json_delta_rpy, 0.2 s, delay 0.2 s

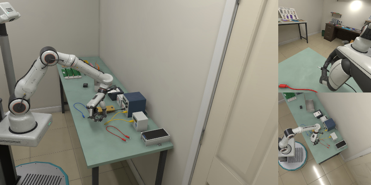R 554 55 100, 28 -32 -91, -74 -67 1, 0, tips 25 53 154, 26 77 156, 9 64 89, -14 60 80, -29 54 76. Base. Camera 762 -1201 962, 3 90 -44, 100 1 9

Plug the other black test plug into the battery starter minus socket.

{"arm": {"position": {"x": 2.6, "y": 40.9, "z": 0.0}, "rotation": {"roll": -0.1, "pitch": -0.2, "yaw": 7.6}}}
